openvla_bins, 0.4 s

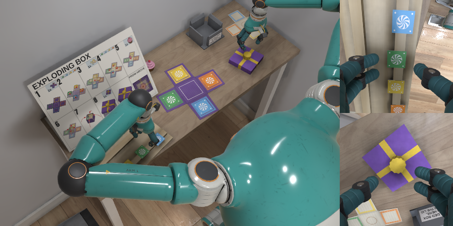R 331 -286 1501, 1 52 85, -94 29 -17, 48, tips 0 -33 146, 12 32 147, -12 32 147. L -90 87 1285, -1 53 85, 75 57 -34, 47, tips 0 32 145, 12 -31 147, -12 -31 147. Base. Camera 2021, 0 -52 -85

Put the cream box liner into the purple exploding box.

128 128 128 128 128 128 207 128 103 130 128 152 129 128 153 130 128 128 128 128 128 128 95 128 128 128 128 128 128 128 128 128 128 128 128
